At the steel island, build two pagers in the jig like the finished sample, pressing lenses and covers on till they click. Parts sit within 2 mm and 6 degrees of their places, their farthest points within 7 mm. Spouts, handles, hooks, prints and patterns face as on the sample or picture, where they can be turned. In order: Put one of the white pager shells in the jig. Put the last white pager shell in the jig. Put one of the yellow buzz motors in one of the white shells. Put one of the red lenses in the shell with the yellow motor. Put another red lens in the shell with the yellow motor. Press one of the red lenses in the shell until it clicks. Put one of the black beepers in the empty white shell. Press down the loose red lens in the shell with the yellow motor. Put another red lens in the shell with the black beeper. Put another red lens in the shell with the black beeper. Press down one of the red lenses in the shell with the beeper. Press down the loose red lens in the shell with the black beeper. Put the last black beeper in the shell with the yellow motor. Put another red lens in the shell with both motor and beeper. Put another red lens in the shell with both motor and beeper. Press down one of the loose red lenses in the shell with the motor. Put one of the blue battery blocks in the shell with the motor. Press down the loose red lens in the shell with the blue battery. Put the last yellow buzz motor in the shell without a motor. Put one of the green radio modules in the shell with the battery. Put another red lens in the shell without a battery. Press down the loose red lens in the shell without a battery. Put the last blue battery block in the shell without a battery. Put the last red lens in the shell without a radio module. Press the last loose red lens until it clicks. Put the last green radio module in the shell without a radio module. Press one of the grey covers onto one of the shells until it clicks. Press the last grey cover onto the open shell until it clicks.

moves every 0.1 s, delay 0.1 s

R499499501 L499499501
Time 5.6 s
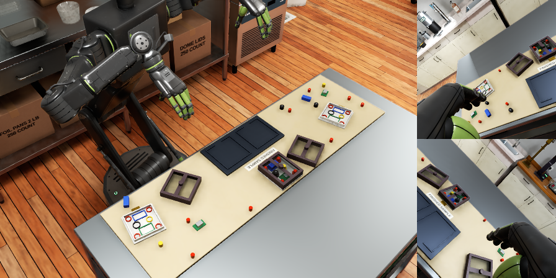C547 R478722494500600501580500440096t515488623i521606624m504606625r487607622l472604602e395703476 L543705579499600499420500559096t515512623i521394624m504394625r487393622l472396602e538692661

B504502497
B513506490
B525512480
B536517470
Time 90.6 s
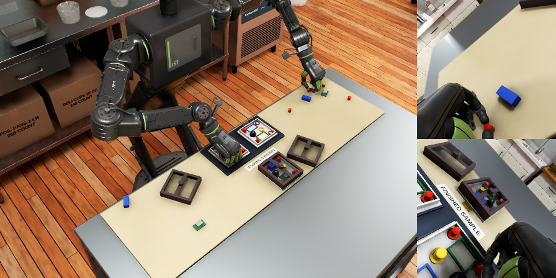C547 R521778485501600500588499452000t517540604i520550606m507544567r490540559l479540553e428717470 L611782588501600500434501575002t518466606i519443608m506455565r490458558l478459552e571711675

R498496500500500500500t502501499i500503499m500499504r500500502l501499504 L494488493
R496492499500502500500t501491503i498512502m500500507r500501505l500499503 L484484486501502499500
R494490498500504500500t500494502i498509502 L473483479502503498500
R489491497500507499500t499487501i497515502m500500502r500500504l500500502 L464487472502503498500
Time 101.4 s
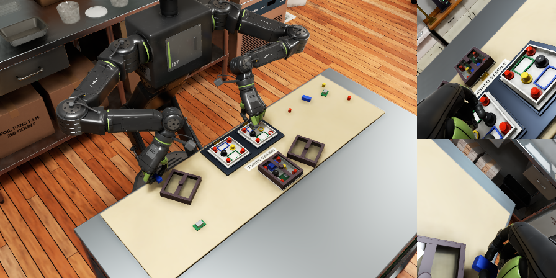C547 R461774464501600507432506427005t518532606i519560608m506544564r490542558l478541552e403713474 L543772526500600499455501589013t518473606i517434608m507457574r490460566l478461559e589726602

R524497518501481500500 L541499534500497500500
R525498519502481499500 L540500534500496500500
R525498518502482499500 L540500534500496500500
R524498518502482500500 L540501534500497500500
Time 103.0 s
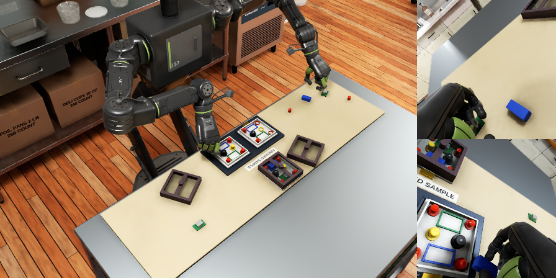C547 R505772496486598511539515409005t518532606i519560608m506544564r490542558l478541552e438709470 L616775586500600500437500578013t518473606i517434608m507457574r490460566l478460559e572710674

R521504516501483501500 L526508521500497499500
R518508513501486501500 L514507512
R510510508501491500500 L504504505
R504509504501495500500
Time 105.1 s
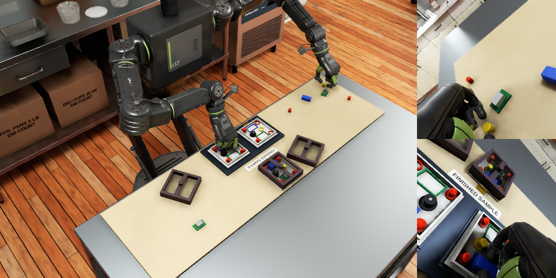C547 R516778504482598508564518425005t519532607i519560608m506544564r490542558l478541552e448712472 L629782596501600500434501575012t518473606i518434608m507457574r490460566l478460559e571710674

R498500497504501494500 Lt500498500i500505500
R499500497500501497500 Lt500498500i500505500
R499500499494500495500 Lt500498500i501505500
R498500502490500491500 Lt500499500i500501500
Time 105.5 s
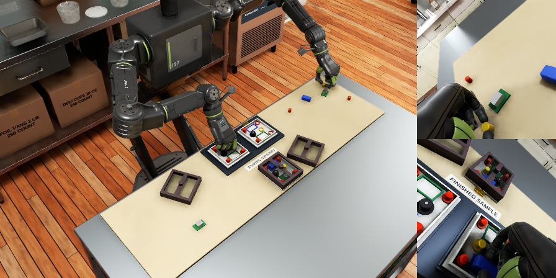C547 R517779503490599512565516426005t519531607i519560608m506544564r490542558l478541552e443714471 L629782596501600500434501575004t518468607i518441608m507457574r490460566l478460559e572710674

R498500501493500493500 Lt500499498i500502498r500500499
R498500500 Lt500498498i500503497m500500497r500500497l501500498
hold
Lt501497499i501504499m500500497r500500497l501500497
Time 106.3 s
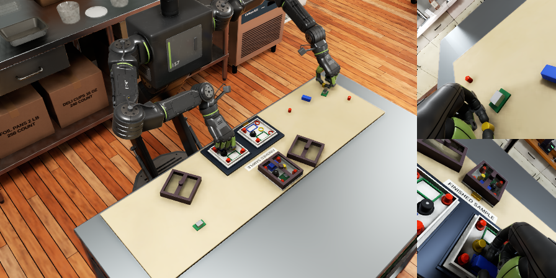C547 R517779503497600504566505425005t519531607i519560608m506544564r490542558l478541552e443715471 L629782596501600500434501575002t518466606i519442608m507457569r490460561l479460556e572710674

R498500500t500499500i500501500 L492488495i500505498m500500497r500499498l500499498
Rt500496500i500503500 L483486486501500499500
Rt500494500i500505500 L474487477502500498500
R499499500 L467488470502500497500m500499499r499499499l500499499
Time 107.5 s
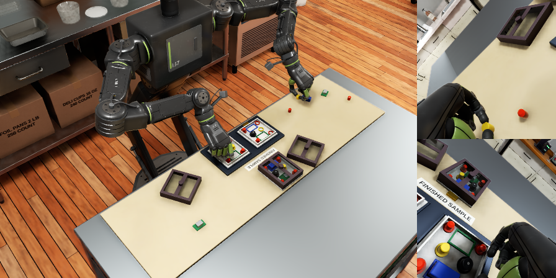C547 R512774488498600503566504425015t518526607i517568608m506543573r490541562l478540556e431712470 L592772562509599508434500575003t518466606i518442608m507456565r490458557l478459552e584719655

R484498448499501499500m500500501r500500502 L463496467502500497500e515513445
R485500448r500500502l501500501 L463498467502500497500
R485501448r500500502 L463497467503501497500
R485502448 L463498466503501497500
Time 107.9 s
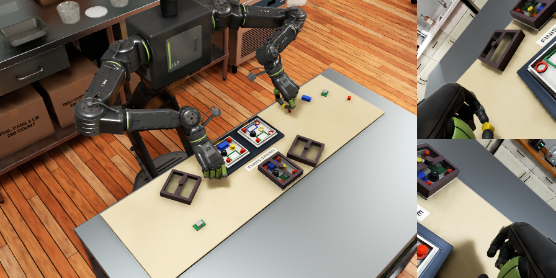C547 R506774464498600502566503424014t517526607i517568608m506543574r490541564l478540558e416711471 L576771547513598511434500575003t518466606i518442608m507456565r490458557l478459552e591724631

R485502449499501499500r500499501l500499501 L463499466502500497500
R485503449e491499502 L463501467502500498500e489507438
R485504450e496499501 L465502469502500498500e485505443
R486506452498501499500l501500500e500502500 L473505476502500498500e485505456
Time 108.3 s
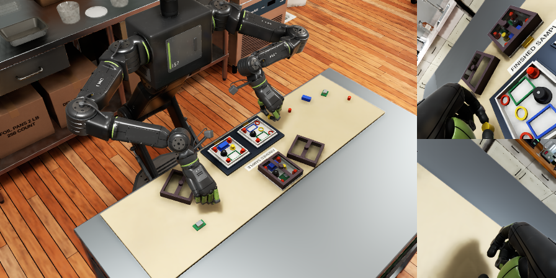C547 R499776440499600501565502424014t517526607i517568608m506543574r490540566l478539559e410711472 L560771532517597515434499575003t518466606i518442608m507456565r490458557l478459552e589729603

R488509457 L482508485
R492510471 L491505494
R497508485 L498501500
R499504495
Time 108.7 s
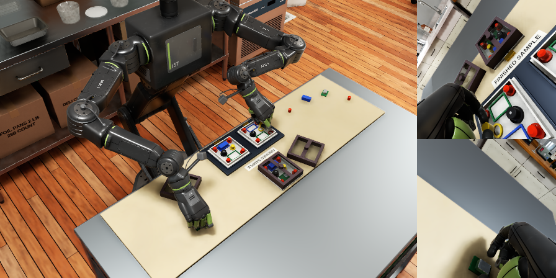C547 R495781424499600500564501423014t517526607i517568608m506543574r490540566l479539559e410713472 L553774525518597517434499575003t518466606i518442608m507456565r490458557l478459552e584731590

hold
R500499501
hold
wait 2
R501498503 L501499502
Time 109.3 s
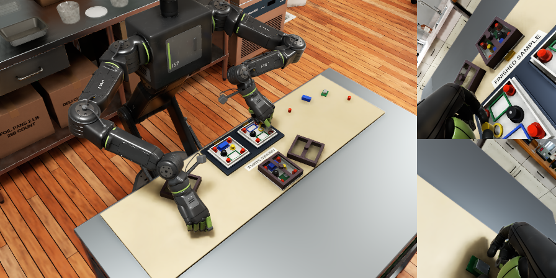C547 R494782423499600500564500423014t517526607i517568608m506543574r490540566l479539559e411713472 L553774526518597517434499575003t518466606i518442608m507456565r490458557l478459552e584731590

R502498504 L502500503
hold
L501499502500500499500
hold
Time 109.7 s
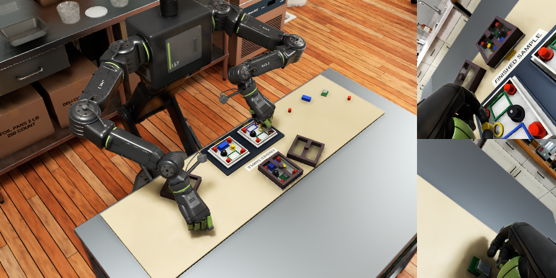C547 R495782423499600500564500423014t517526607i517568608m506543574r490540566l479539559e411713472 L554774526518597517434499575003t518466606i518442608m507456565r490458557l478459552e584731590

L500499501
L500501501
R500502502 L500505501
R500505502t500505500i500495500 L500509501
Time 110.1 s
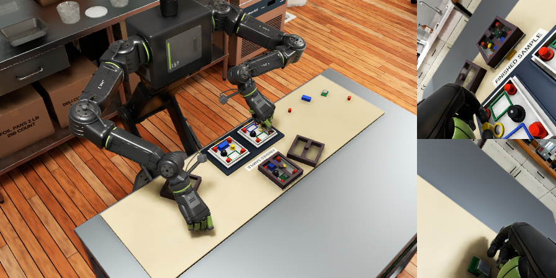C547 R495782423499600500564500423014t517526607i517568608m506543574r490540566l479539559e411713472 L554774526519597517434500575003t518466606i518442608m507456565r490458557l478459552e584731590

R500505501 L500507501
L500504500498500502500
Rt500502500i500495500 L500502501494500506500
Ri500495500 L500500502491500510500
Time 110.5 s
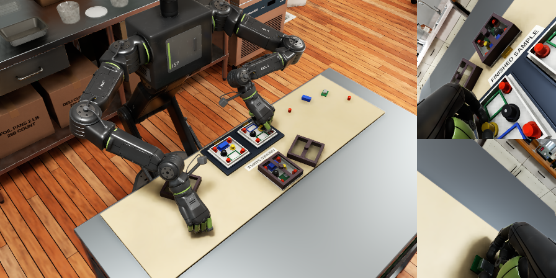C547 R495784423499600500564500423008t517530607i518563608m506543574r490540566l479539559e412714472 L554778525518597516434500575003t518466606i518442608m507456565r490458557l478459552e584733591

Rt500502500i500495500 L501500503490500512500
Rt501503500i501495500 L501500503491500511500
Rt500502500i500499500 L501499502494500507500
Rt501501498i501498498m500500499 L500499501
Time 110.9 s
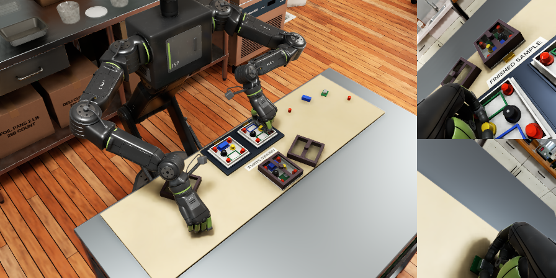C547 R495784423499600500564500423004t517532607i518559608m506543574r490540566l479539559e412714472 L554778526502600503434500575003t517467606i518442609m507456565r490458557l478459552e587735602

Rt500503497i500496497m500500497r500500497l500500497
hold
Rm500500497r500500497
Rt500503499i501495498m500500497r500500497l501501498
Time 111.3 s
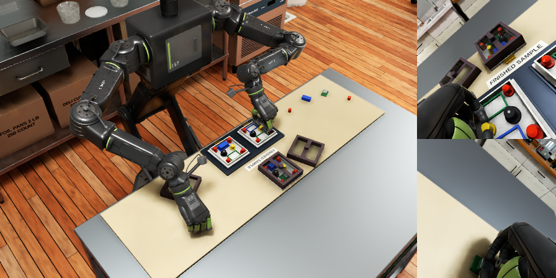C547 R495784423499600500564500423003t518533606i518559608m507543572r490540563l479540557e412714472 L554778525500600500434500575003t517467606i518442609m507456565r490458557l478459552e587736603

R500497502m500500497l501501498 Lt501499499i501504498
R501492504m500500497r500500497l501501498 L500500501t500499500i500501500
R503487509m500500497r500501497l500500498 Lt500501500i500499500
R508485521498500500500 L500500502t500504501i500496500
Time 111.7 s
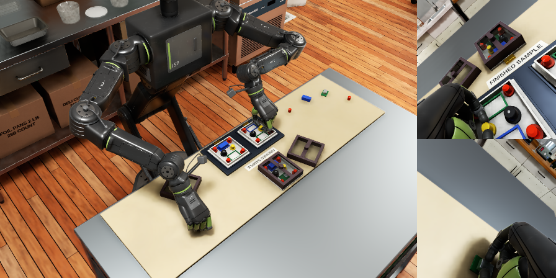C547 R495783424499600500564500423003t518533606i518558608m507543568r490540561l479540555e411714472 L554779525500600500434500575003t518467606i518442609m507456565r490458557l478459552e587736603

R514486533497500500500m500501498l500501498 L500500502t500506501i500495499
R518488542497499500500 L500499502
R520489546497499500500m500501499r500501499 L501496501t500500499i499496499m500501504r500501502l500500502
R521490547497500500500 L501491502i499498500m500500506r500501504l500500503
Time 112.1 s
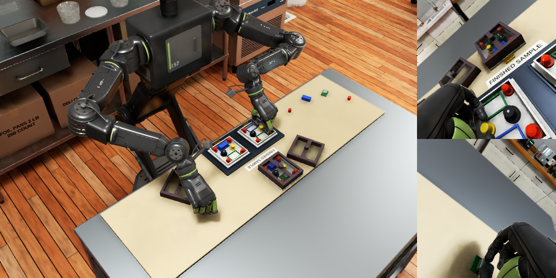C547 R501777436500600496565498424003t518533607i518558608m507544565r490541558l478541552e411712472 L554779526500600501434500575011t517472608i518437608m507456565r490458557l478459552e587736603

R520492547497500499500 L504487505t500500499i499497500m500500506l500502505
R520494547497499499500 L513486513m499500505l500501503e507488517
R520495547497499500500 L523489523m499500504r500500502e509486533
R521495548497500500500 L532493530r500500502l501500502e508487547
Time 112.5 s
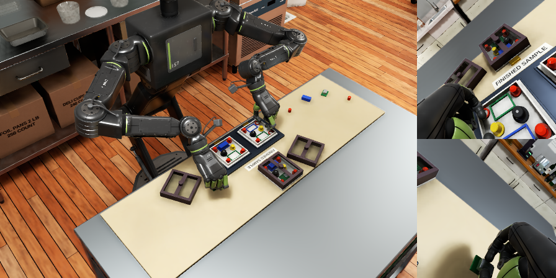C547 R510774456501600492565493425003t518533607i518558608m507545565r490541558l479542552e417712471 L557774528500600500434500575012t517472606i517434608m507456571r490459561l478460557e589733606

R521496548497500500500 L537497534r500500502
R520497548498499500500 L537501536r500500502
R519498546498499500500e542499502 L536504535r500500502l500501501
R517502541497500500500 L535507534r500500502
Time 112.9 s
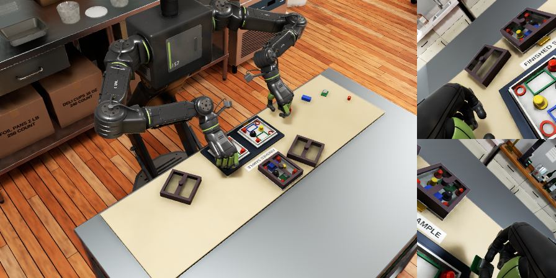C547 R519772477502599488566490425003t518533607i518558608m507545565r490541558l479542552e433713470 L572773542500600500434500575013t517472606i517433608m506456574r490459564l479460559e591727630

R514507535498500500500 L532511530
R508510522 L522513520
R503510509 L510512510
R500506502500500500500 L502506503500500500500
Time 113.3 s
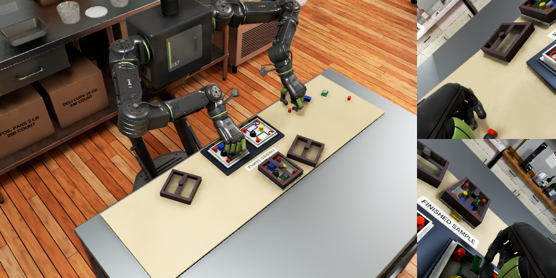C547 R526775492502599484566487426003t518533607i518558608m507545565r490541558l479542552e448714472 L586778555500600500434500575013t517472606i517433608m506456574r490459566l478461559e587723648

hold
hold
hold
hold
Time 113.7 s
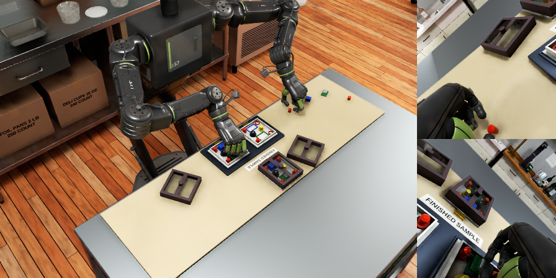C547 R526777493502599484566487426003t518533607i518558608m507545565r490541558l479542552e449716472 L587780556500600500434500575013t517472606i517433608m506456574r490459566l478461559e586723650

hold
R498500499
R497500498 L497498499
hold
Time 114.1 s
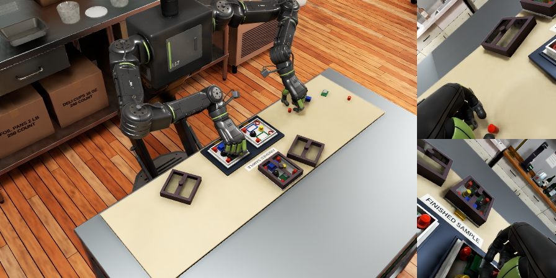C547 R526777492501599484566487426003t518533607i518558608m507545565r490541558l479542552e449716472 L587780556500600500434500575013t517472606i517433608m506456574r490459566l478461559e586723650

hold
R498499500 L499499500
hold
R499500500 L499501500
R499502500499499499500 L499505500
R499503501 L499508500t500495500i501505500
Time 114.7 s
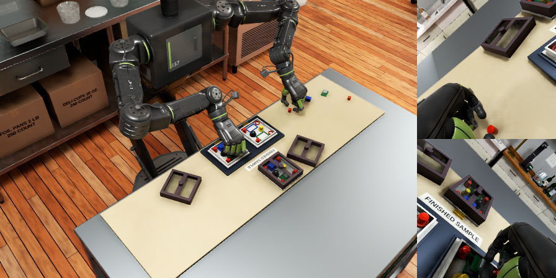C547 R526777492502599484566487426003t518533607i518558608m507545565r490541558l479542552e448716472 L586780555500600500434500575013t517472606i517433608m506456574r490459566l478461559e586723649

R500502502500499500500 L498505500
R501500502502500499500 L498501500i501505500
R500500501504500495500 Li500506500
R497500499505499493500 L499499500t500499500i500505500
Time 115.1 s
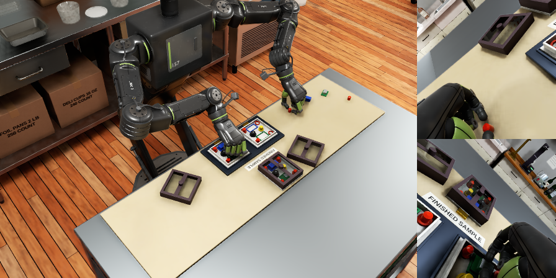C547 R526778493503599485567487427003t518533607i518558608m507545565r490541558l479542552e448717472 L586782555500600500434500575006t517468606i518438608m506456574r490459566l478461559e586724649

R496500500504499496500 Lt500499500i500506500
R496500501503500500500 Lt500497500i501506500
R498500500506500505500 Lt500501500i500501499
R500500500508500507500 Lt501498498i501502497m500500499r500500499l501500499
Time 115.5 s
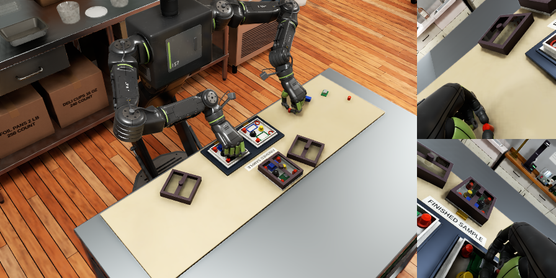C547 R526779493508599491566488426003t518533607i518559608m507545565r490541558l479542552e444718471 L586782555500600500434500575002t517467607i518443609m506456574r490459566l478461559e586724649

Li501503497m500500497r500500497l501500497
R499499500 Lt501496498
Lt500497499i500504499m500500497r500500497
Lm500500497r500500497l500500498
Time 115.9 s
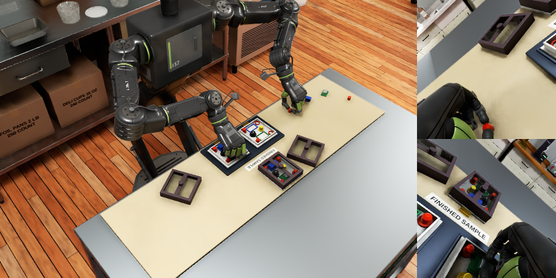C547 R526779493502600498567497426003t518533607i518558608m507545565r490541558l479542552e444716471 L587783555500600500434500575002t518466606i519443608m506456572r490459564l479461558e586724649

Rt500501499i501497498 Lm500500497l500499498
R499500500t500501500i500499500 Lm500500497r500500497l500499498
Rt500498500i500502500
R499500501t500496500i499504500 Lm500500497r500499498l500499498
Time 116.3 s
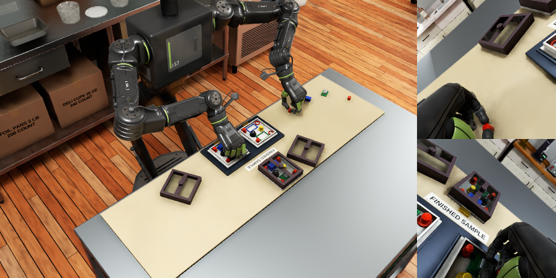C547 R526779493502600498567497426004t518533607i519559608m507545565r490541558l479542552e444716471 L586782555500600500434500575002t518466606i518443608m506456568r490459560l479460555e586724649

Rt500495501i499505500 L498497500
R498498500t500497500i499505500m500500501r500500501l500500501 L496491499500499500500
R498495500t500499500 L490485495501498499500r500499499
R497490498i500504500 L479482488503495497500
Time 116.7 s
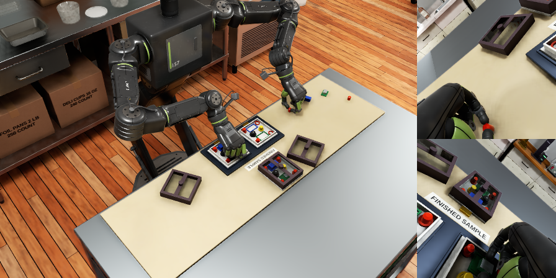C547 R526779493502600498567497426011t518528607i518563608m507545565r490541558l478542552e444717471 L586781555500600500434500575002t518466606i518443608m506456565r490459558l478459553e587724649

R493486495t499496500i499505500m500499504r500500502l501498503 L469481483505492495500e512509451
R484481487m500499505l500499503 L464484480506490494500e511510437
R476480482501500501500m500500506l500500503 L464487479506490494500e504510428
R473481479i500501499m500500505r500500502l500500503 L463489478507490494500e498509424
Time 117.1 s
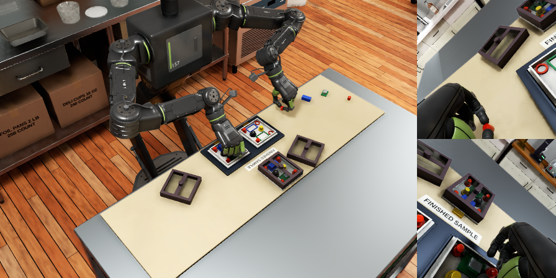C547 R523774490502600498567497426016t517525607i517569608m507544569r490541560l479540555e439713470 L575774549505600507426500567002t518466606i518443608m506456565r490458558l478459553e591728630

R472485479l500500502 L462492478507489495500e491501422
R472487478501500501500r500500502 L462496478507489495500e487479423
R473491478r500500502l500500501 L467500481507491495500e484463432
R475498479 L476505487505493496500e483472451
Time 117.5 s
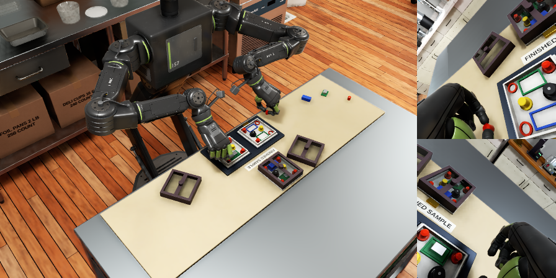C547 R511767480501600499567499425017t517524607i517570607m507544574r490541562l478540558e423709470 L558771539511598518416499554002t518466606i518443608m506456565r490458558l478459553e588726596

R480503484r500500502 L484507492503495498500e487489471
R490502494r500500502l501499501 Le493496487
R498500500
Rr500499501 L501500502
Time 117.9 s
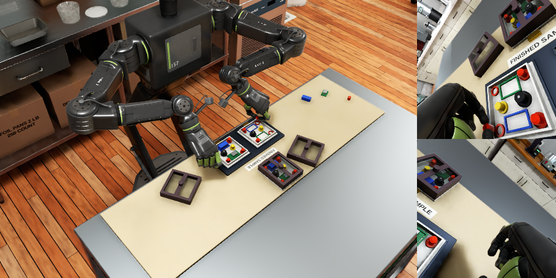C547 R502767473501600500567499425018t517524607i517570607m507544574r490541564l478540558e411710472 L550773534513596524412500548002t518466606i518443608m506456565r490458558l478459553e582718582

R501498502500500500500r500499501
R500499501i500501501m500500501 L499499501500500500500
Rt500493507i499512505m499502509r500500504l500500501
Rt501474514i500534508m498520531r499504520l501499511
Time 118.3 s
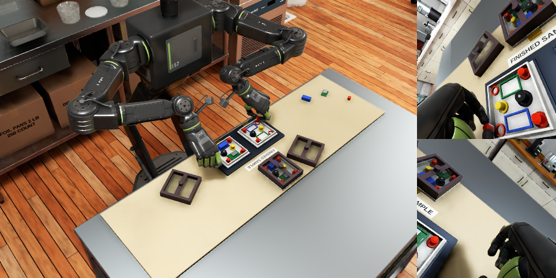C547 R503767473500600500567500426018t517524607i517570607m507544574r490540566l479539559e411710472 L551773534513596524412500548002t518466606i518443608m506456565r490458558l478459553e583718582

Rt500455509i502550501m497558539r496535546l498513536
Rt498450494i505545495m498580524r493577540l493552543
Rt495464487i505527492m500563505r497584517l487582516
Rt497482489i503511495r501553496l493569492
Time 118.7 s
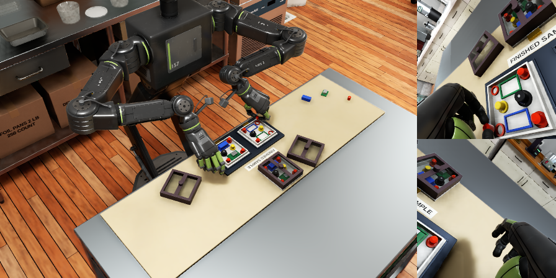C547 R502767473500600500567500425096t517482619i518618612m504594616r486571612l477551596e411710472 L551773534513596524412500548002t518466606i518443608m506456565r490458558l478459553e583718582

Rt500493494m500513495r503518493
Rt501497497r502509495l502510491
R499498501500502500500t501505505i500491508m500493508r501495506l502499501 L500502501
R496495499500506500500t500512509i500488510m500488510r500491508l502493507 L500508500e499496498
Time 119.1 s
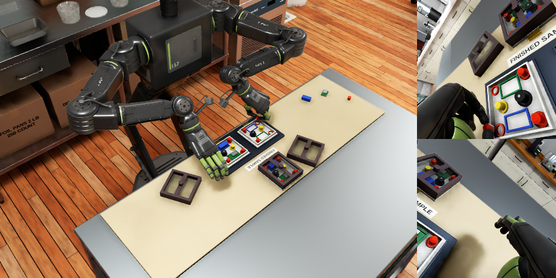C547 R502767473500600500567500425096t514464608i521629608m504628610r487624608l470620589e411710472 L551773534513596524412500548002t518466606i518443608m506456565r490458558l478459553e583718582

R492493497500511500500i500488509m500488509 L500511500499500499500e498492496
R489495494500515500500t500509505l501498503 L500507501e499492497
R488498493500517501500t500499499i500498500m500499499l500499501 L500504502497500501500e502492502
R488499493500518501500t500494496i500499501m500499500 L500501502491500505500e507491512
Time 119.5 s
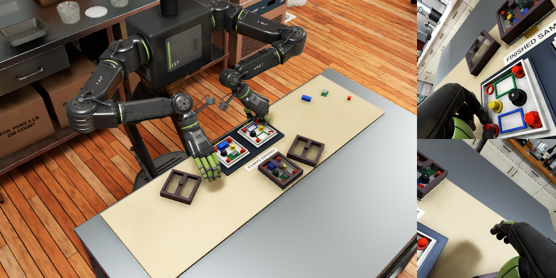C547 R500766472500600500557500418096t515475616i521617617m504618619r487617615l472614595e411709472 L551777534514596523412501548002t518466606i518443608m506456565r490458558l478459553e582716580

R488499494500518500500t500498498 L501500503486500508500e511488520
R488500494500517500500t500502501 L501500503485500509500e513491525
R488501494500517501500 L501500503488500508500
R488502493500518501500t500503502 L500499502493500504500
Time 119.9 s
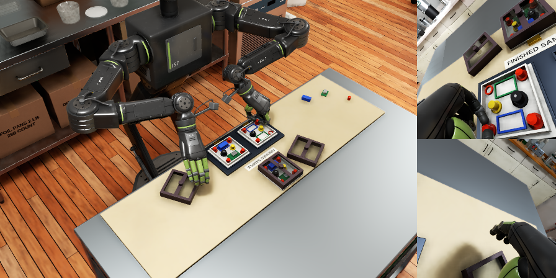C547 R495766468500600500533500406096t515473614i521616618m504616619r487617616l472612597e412709472 L551778534506599509412501548002t518466606i518443609m506456565r490458558l478459553e586712588

R488503493500518500500t500503502i500497501m500499501 Lt500499499i501503498
R487503493500518500500t500501501i500500499m500501500 Lm500500501r500500501l501500501
R487503493500518500500t501501500i500501499 Lm500500502r500501502
R488504494500517501500t501500500i500502499m500501500 Lt499499499l500501502
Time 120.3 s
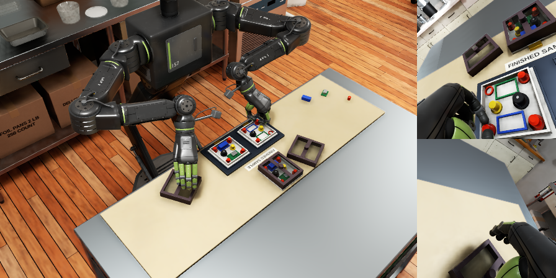C547 R489767464500600501503501400096t515478617i521614619m504616620r487617616l472612597e413710472 L551778534501600500412501548002t518466606i519443608m506456565r490458558l478459553e587712591

R488505494500517501500t500500501 L500500502
R488507494500517500500t499500500
R489508494500515500500
R493508496499510500500 L500499501
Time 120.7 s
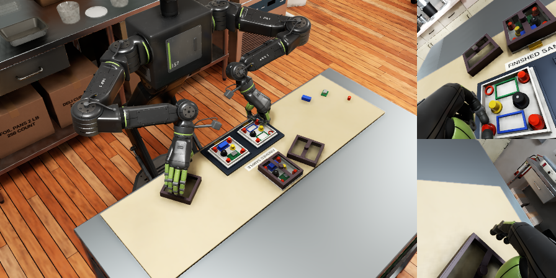C547 R483770461500600501476501403096t515477618i521616618m504617620r487617616l472612597e414712471 L551778534501600500412501548002t517466606i519443608m506456567r490459560l478460555e587713592

R496507499499506500500
R498504500
hold
hold
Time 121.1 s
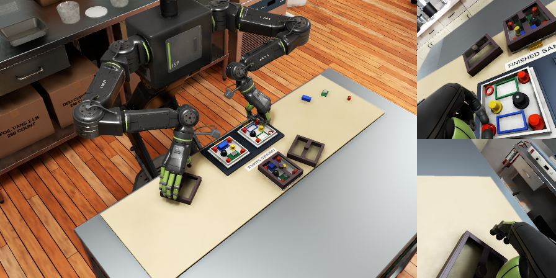C547 R481774459500600500466500406096t515478617i521616618m504617620r487617616l472612597e415713471 L551778534501600500412501548002t517466606i519443608m506456567r490459560l478460555e587713592

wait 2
R501498502 L500499502
R501498503 L501500502
L501500502
hold
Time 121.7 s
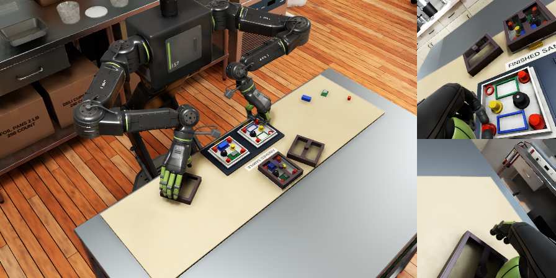C547 R481774459500600500466500406096t515478617i521616618m504617620r487617616l472613596e415713471 L551778534501600500412501548002t517466606i519443608m506456567r490459560l478460555e587713592

hold
R500507501 Lt500499499m500500501
R500514500t500504503i500495504m500493504r500495504l500491507 L500500501i500501500
R500511500t500511507i500489507m500487506r500488506l500489507 L499501501t500501500i500499500m500500499
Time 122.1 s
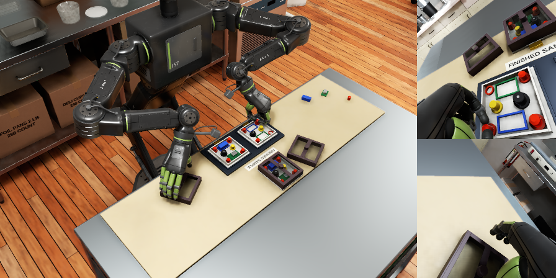C547 R481775459500600500466500406096t515478617i521616618m504617620r487617616l472613596e415714471 L551778534501600500412501548002t517466606i519443608m506456567r490459560l478460555e588713592

R500504501i500487507m500487505r500488505l500491506 Lt500503500i500497500m500500499
Rt500510504i500486504m500488502r500487503l500495503 L500498502t500505502i500496500
R500499502t500503501i500499500m500502500r500496501l500501500 L500495502
Rt500508503i500500499m500502500 L501491502500500501500t500502500i499496500m500500501r500500501
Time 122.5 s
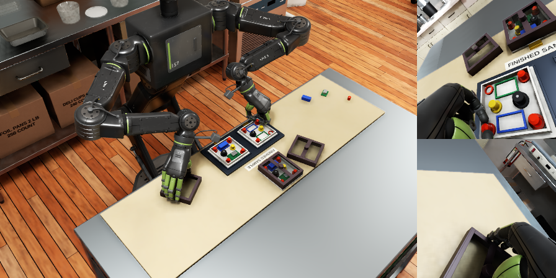C547 R481778459500600500466500406096t515485622i521605624m504604625r487604621l472600604e415715471 L551778534501600500412501548005t517469606i519441608m506456567r490459560l478460555e587713592

Rt500511503 L502490502t500494499i500505500m500500508r500501506l501501505
Rt500513504i500499501m500498501l499500500 L501495502499500501500t500494499
Rr501500500
Rt500510503i500497501r500499500 L500501501500500500500t500497500i500506499
